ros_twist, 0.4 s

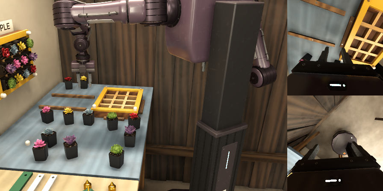R 277 -303 972, 0 0 -100, -93 -36 0, 110. L 478 368 935, 0 0 -100, -37 -93 0, 42. Base. Camera -740 701 1411, 80 -45 -40, -48 -88 2

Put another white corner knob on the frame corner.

right_twist: {linear: {x: -0.002, y: 0.001, z: 0.001}, angular: {x: 0.00, y: 0.00, z: 0.00}}
right_gripper: {position: 0.110}
left_twist: {linear: {x: -0.141, y: 0.155, z: -0.004}, angular: {x: 0.00, y: -0.01, z: 0.18}}
left_gripper: {position: 0.042}
cmd_vel: {linear: {x: 0.000, y: 0.000}, angular: {z: 0.000}}
